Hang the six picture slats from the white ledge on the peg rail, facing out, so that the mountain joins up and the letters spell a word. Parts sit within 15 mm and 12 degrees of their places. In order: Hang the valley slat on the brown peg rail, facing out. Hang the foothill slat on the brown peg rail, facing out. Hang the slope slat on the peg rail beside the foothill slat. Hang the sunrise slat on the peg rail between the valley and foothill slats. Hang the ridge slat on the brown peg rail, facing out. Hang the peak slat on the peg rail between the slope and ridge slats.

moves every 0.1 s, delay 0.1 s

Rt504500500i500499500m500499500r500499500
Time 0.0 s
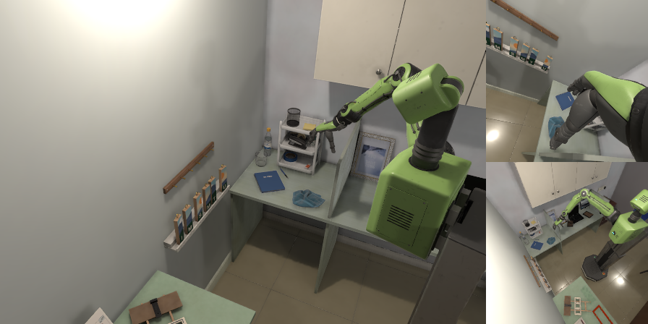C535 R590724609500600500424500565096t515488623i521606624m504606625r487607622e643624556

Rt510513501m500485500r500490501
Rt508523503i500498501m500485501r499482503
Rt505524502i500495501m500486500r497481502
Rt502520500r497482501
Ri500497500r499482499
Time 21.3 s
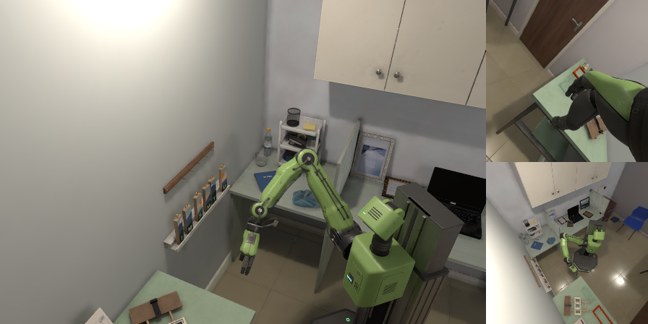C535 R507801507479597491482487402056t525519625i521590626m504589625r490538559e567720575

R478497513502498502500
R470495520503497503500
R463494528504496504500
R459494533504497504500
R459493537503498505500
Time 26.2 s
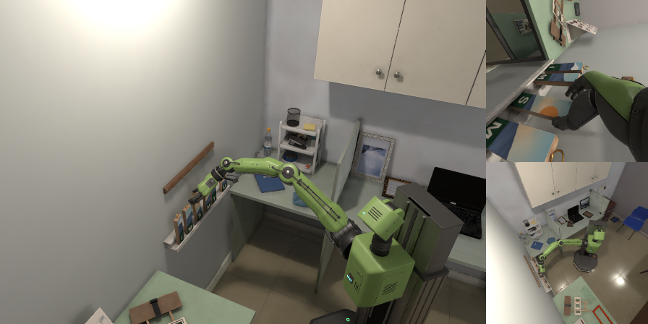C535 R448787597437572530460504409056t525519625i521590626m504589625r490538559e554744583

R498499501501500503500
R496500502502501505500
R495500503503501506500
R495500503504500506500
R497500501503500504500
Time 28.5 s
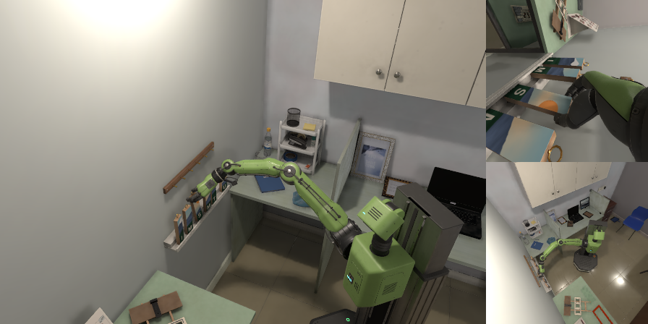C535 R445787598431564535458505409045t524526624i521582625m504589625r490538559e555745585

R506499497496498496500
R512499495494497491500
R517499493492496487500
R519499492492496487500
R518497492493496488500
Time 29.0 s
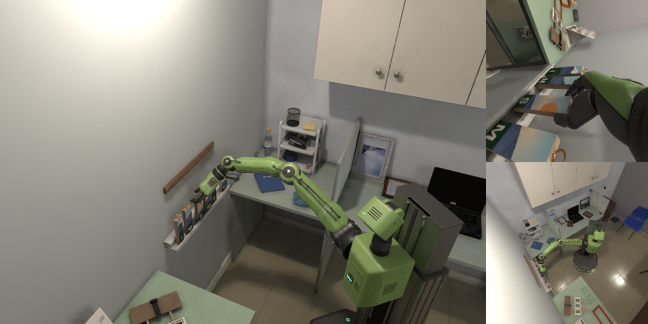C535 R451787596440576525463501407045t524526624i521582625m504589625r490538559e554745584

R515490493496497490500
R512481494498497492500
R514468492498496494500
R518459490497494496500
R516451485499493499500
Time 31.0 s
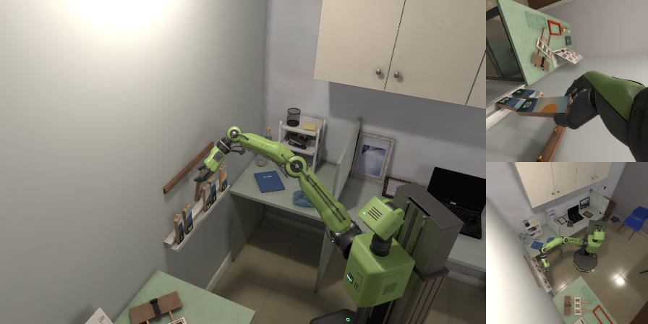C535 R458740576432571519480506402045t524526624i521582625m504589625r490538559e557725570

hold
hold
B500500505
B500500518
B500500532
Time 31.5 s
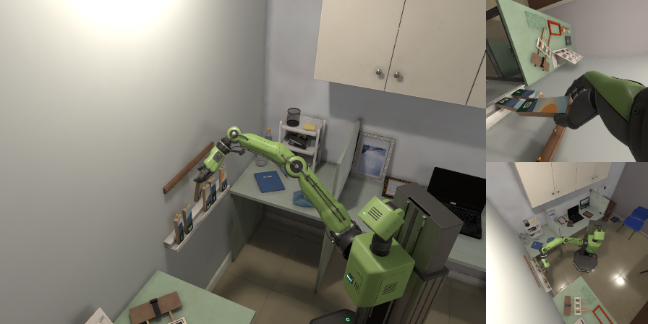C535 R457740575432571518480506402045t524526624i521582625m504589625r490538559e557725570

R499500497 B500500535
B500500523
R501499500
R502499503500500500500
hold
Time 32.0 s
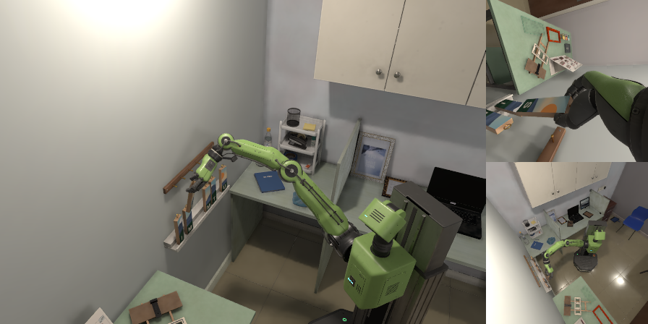C535 R451740559431571513488506401045t524526624i521582625m504589625r490538559e550725562

hold
hold
hold
R498500501499502500500
R495500502498504501500
R488501506497508502500
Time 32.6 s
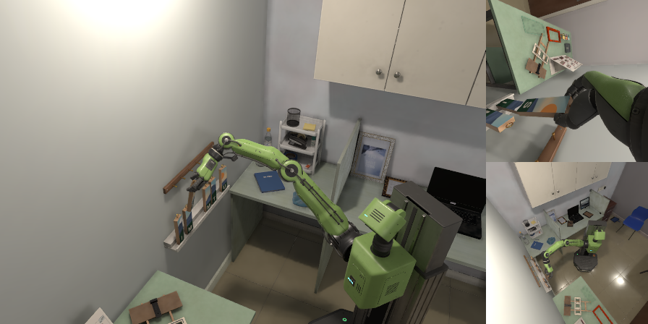C535 R451740560431571513487506401045t524526624i521582625m504589625r490538559e550725563

R482501510497512503500
R477501512498514504500
R476501512500513505500
R481501510501509505500
R488500507501506504500
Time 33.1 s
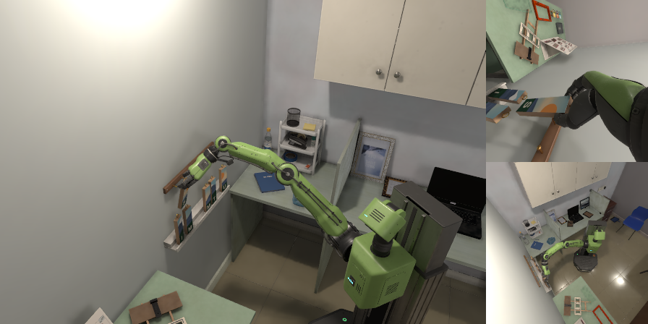C535 R442741566431568524468501405045t524526624i521582625m504589625r490538559e546728561

hold
hold
R500499499
hold
R500500500
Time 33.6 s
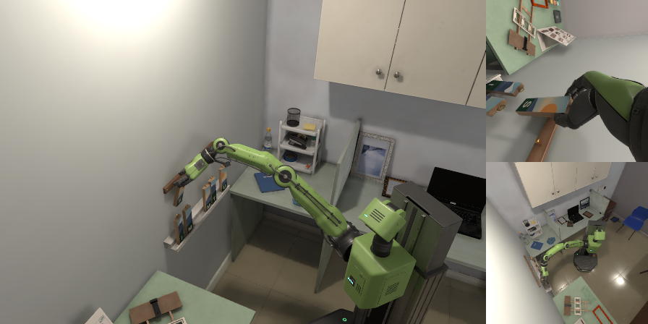C535 R439741568430566529463501407045t524526624i521582625m504589625r490538559e545730560

R499504500
R498509501
R497517502
R495522503499500501500e503504510
R494525503
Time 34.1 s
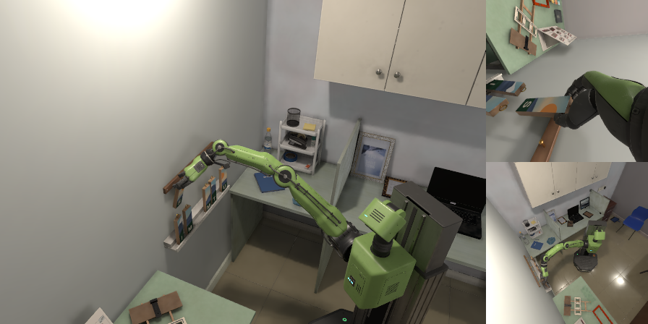C535 R438744568430565529463501407045t524526624i521582625m504589625r490538559e545731561

R494522503500500502500
R496519502500500502500
R496512502501500504500
R496506502502499506500
R496503502503499508500
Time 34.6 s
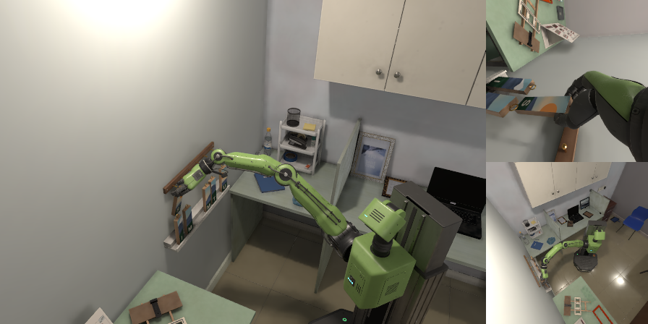C535 R435755570428563528463499407045t524526624i521582625m504589625r490538559e546733566

R494501502505500509500
R493501503506500509500
R495501502506499508500
R498501502505499506500
R500501501501500502500
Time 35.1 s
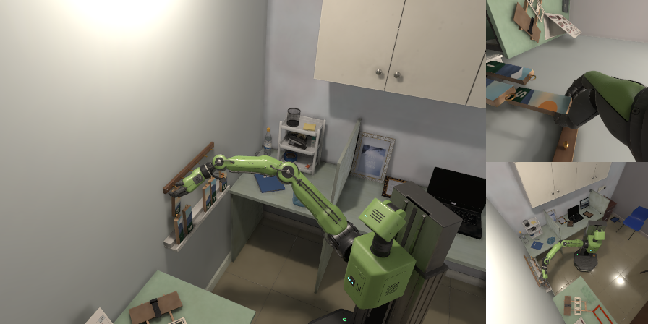C535 R431756571419549533464502407045t524526624i521582625m504589625r490538559e549733570

R500502499498501498500
R500501499497502497500
R500500499497501497500
R501500500498501498500
hold
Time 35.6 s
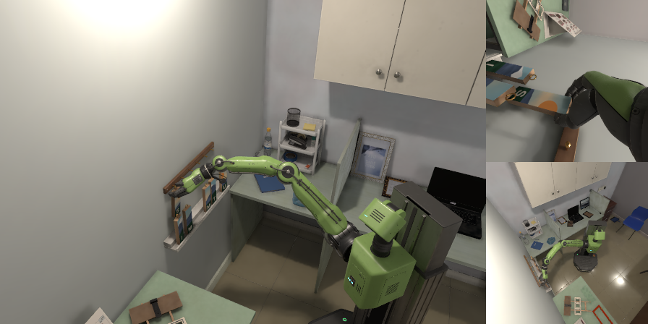C535 R431757571420550533462500407045t524526624i521582625m504589625r490538559e549733570

hold
R500501499t504494500i500508500
Rt507491499i500515499
Rt509488499i500518498
Rt502494500i500509499
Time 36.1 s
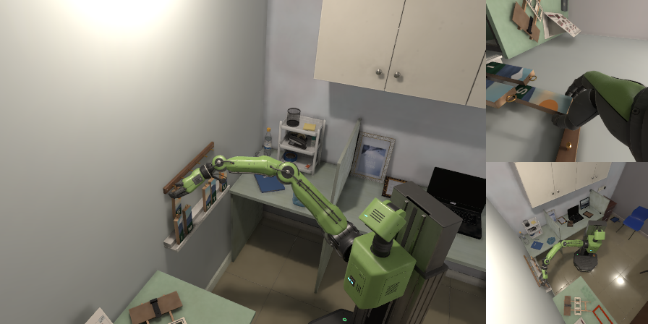C535 R431757571420551533462500407055t529520623i521591625m504589625r490538559e549733570

Rt496501501i500497501
Rt494504502i500492502
Rt495504501i500493501
hold
hold
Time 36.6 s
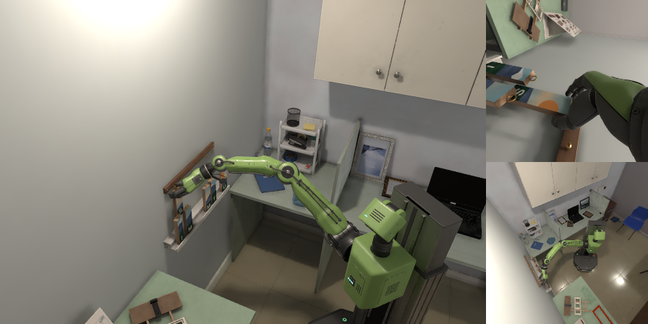C535 R431757571420551533462500407055t526519625i521590625m504589625r490538559e549733570

hold
hold
hold
hold
hold
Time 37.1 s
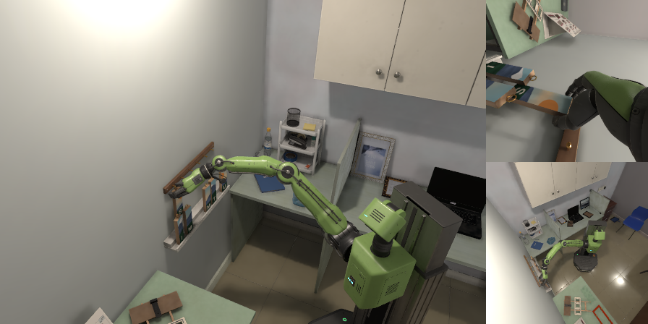C535 R431757571420551533462500407054t525520625i521589625m504589625r490538559e549733570

R500494500501500499500
R501489500501499498500
R504486498500499496500
R507486496499498495500
R514488494498495493500
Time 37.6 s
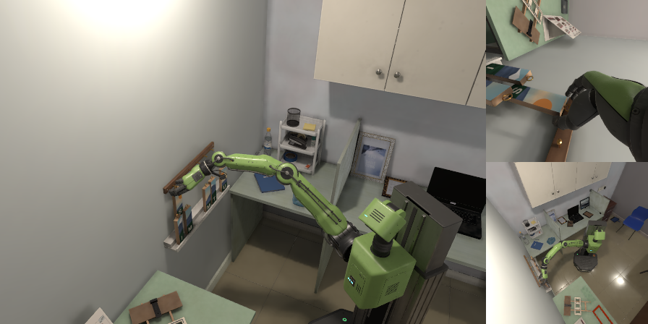C535 R433753571422554532463502407054t525520625i521589625m504589625r490538559e548732567

R521493492496492491500
R525501497496491489500
R524511506496492488500
R520523519496495489500
R517532531496497490500
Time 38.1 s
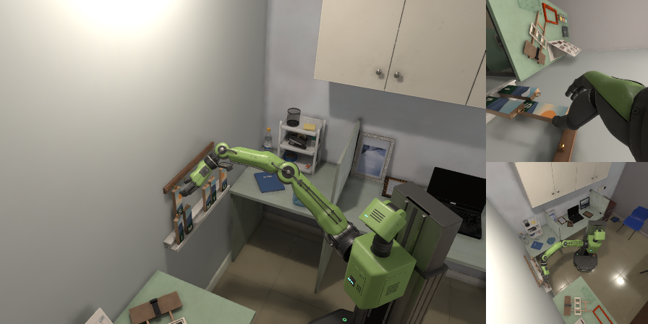C535 R444754570430569518476501403054t525520625i521589625m504589625r490538559e549732568

R514536539497500492500
R512536541497502494500
R510532537498504495500
R509526532499504496500
R506517522500503498500
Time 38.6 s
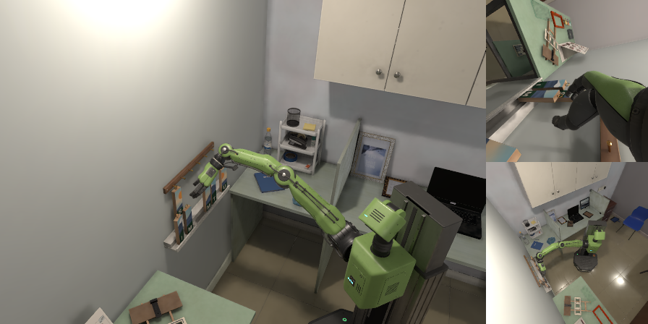C535 R451772590439578515474499403054t525520625i521589625m504589625r490538559e548743576

R503511513500502499500
R501505506
hold
hold
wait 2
B499500499
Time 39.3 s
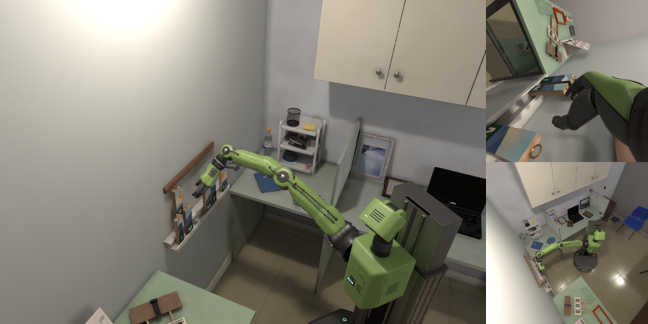C535 R452776595440579517472499404054t525520625i521589625m504589625r490538559e547747578

B493500490
B483500477
R503499502 B478501469
B482500475
hold
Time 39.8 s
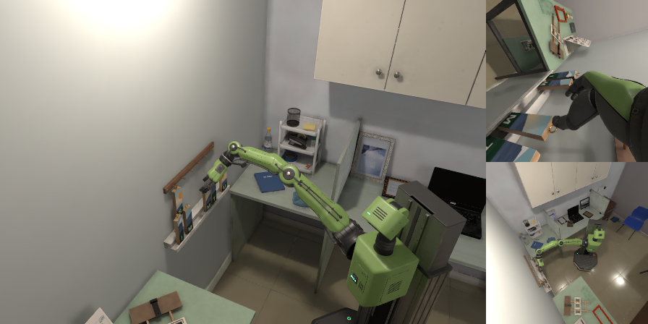C535 R463776607441579520467499406054t525520625i521589625m504589625r490538559e557747585

R496501496
hold
hold
hold
hold
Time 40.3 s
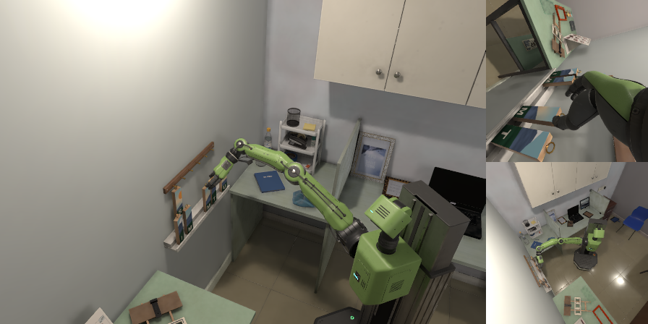C535 R467776611442579521465499406054t525520625i521589625m504589625r490538559e561747588

hold
R498503501501501500500
R495506502502502501500
R490513503503503502500
R487518505503504503500
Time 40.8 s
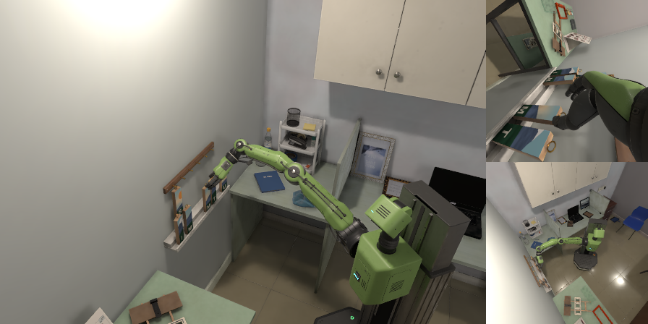C535 R466777611442578523464500407054t525520625i521589625m504589625r490538559e560747587

R486519506503506504500
R486517506503506504500
R490512504502505503500
R494508502502503502500
R497503501
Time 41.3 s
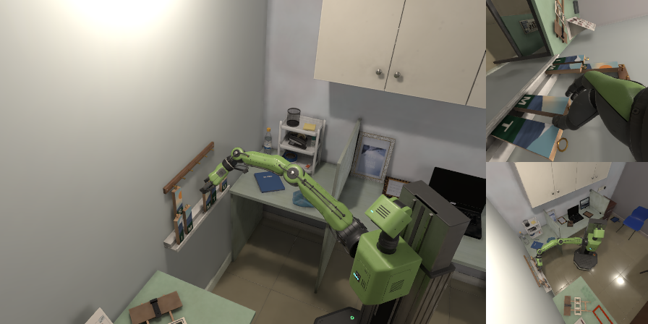C535 R460786614440573532455502411054t525520625i521589625m504589625r490538559e560750588

hold
hold
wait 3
R500499500
hold
hold
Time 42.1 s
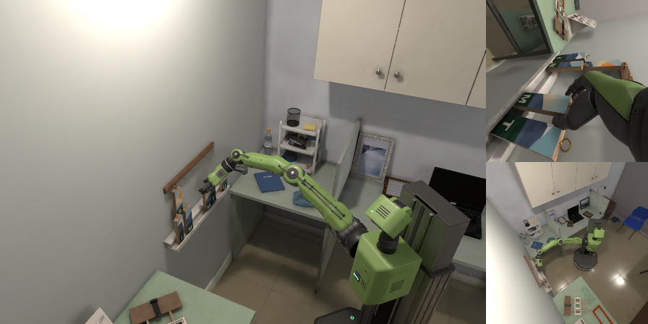C535 R459787615440572533454503411054t525520625i521589625m504589625r490538559e560750588

hold
Rt499509500i500495500
Rt499510500
hold
hold
Rt500505500i500497500
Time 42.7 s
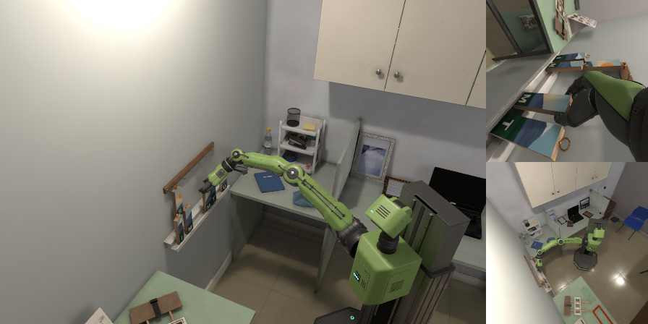C535 R459787615440572533454503411045t524528625i521586625m504589625r490538559e560750588

Rt500507499i500495500
Rt502506499i499494501
Rt504505499i499492501
Rt505505499i499491501
Rt505505498i500490499
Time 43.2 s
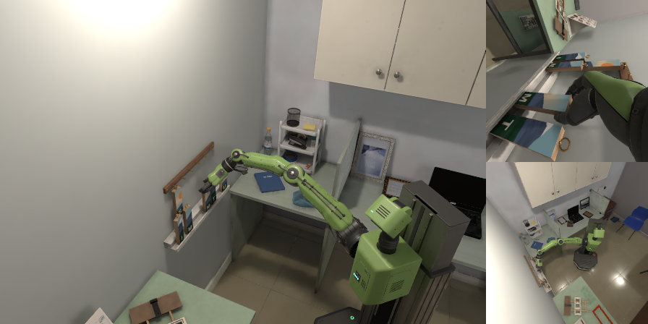C535 R459787615440572533454503411043t525529625i521585626m504589625r490538559e560750588

R500500500
hold
hold
hold
hold
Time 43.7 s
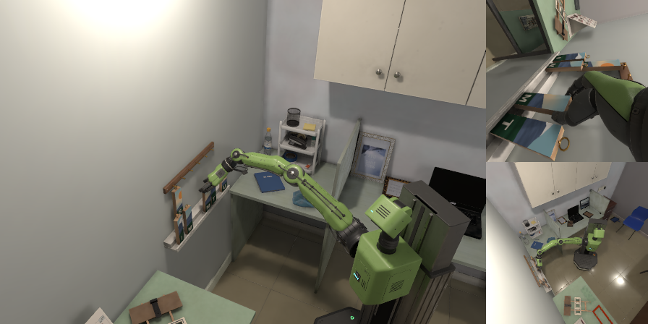C535 R459786615440572534454503411044t529527625i521583625m504589625r490538559e560750588

R500501500
hold
hold
hold
hold
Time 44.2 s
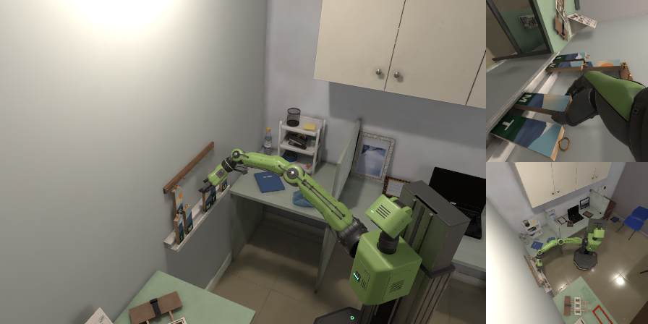C535 R459787615440572534454503411044t529527625i520583625m504589625r490538559e560750588

R500497499502498500500
R501493499504496500500
R501487498506494500500
R503481497507492499500
R508481495504491498500
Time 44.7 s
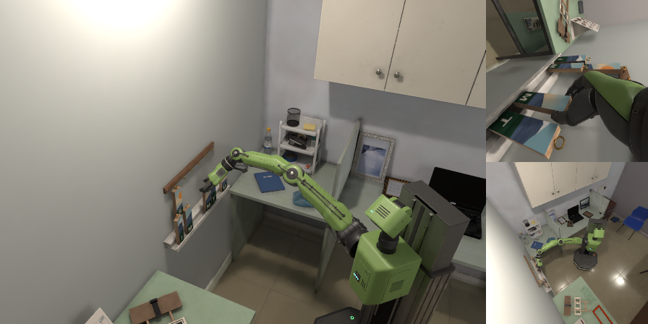C535 R459784615438571534459508409044t531527625i520582625m504589625r490538559e559749587

R514482493500491497500
R522478488496489496500
R526472482495486496500
R521463475497486498500
R513458471500487501500
